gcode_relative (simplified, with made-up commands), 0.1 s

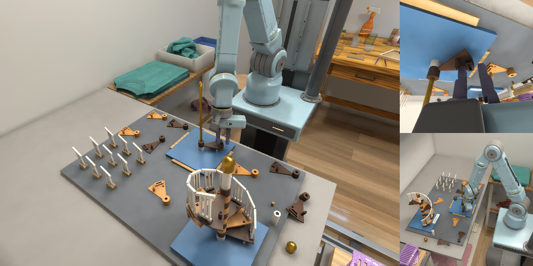R 438 10 65, 22 12 -97, -50 87 0, 19. Base. Camera 939 286 566, -63 -45 -64, -57 82 -1

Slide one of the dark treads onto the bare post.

G91 G1 X-4.2 Y-4.9 Z11.3 A-0.1 B0.2 C1.8 S19.1
